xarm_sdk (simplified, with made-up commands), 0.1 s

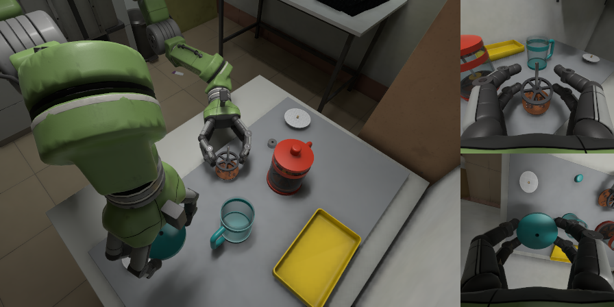R 671 -231 215, 0 0 -100, -26 97 0, 55, tips 18 -35 146, 18 35 146, -18 35 146, -18 -36 146. L 580 2 83, 77 -59 -24, -61 -79 0, 52, tips 18 34 146, 18 -34 146, -18 -35 147, -18 35 147. Base. Camera 825 -265 600, -39 44 -81, 71 70 4
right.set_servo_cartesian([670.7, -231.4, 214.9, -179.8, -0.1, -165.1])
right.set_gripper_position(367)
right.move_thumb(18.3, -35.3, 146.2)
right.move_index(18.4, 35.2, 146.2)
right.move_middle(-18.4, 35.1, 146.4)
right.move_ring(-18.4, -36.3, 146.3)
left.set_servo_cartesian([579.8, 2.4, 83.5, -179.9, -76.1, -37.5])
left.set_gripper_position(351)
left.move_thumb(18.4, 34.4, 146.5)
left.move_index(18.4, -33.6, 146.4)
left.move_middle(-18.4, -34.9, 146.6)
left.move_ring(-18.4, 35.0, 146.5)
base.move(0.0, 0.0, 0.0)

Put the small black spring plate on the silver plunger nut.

right.set_servo_cartesian([670.8, -231.4, 214.9, -179.8, 0.0, -165.1])
right.set_gripper_position(266)
right.move_thumb(18.8, -27.8, 145.2)
right.move_index(19.4, 23.2, 144.2)
right.move_middle(-17.4, 23.9, 144.9)
right.move_ring(-17.4, -23.3, 144.3)
left.set_servo_cartesian([579.8, 2.1, 111.2, -180.0, -76.0, -37.4])
left.set_gripper_position(353)
left.move_thumb(18.4, 34.4, 146.4)
left.move_index(18.4, -34.0, 146.4)
left.move_middle(-18.4, -31.3, 146.3)
left.move_ring(-18.4, 31.7, 145.9)
base.move(0.1, 0.0, 0.0)
